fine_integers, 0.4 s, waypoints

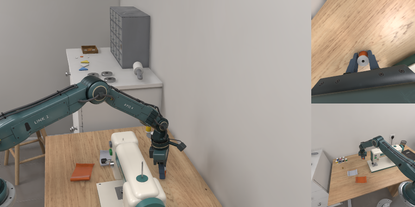R 559 -280 20, 4 -10 -99, -94 -34 0, 28. Camera -417 -744 784, 81 42 -40, 47 -88 3
55902,-28045,1981,25226,-17687,1328,2761

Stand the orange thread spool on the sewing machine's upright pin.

55111,-28253,4230,25226,-17685,1322,2056
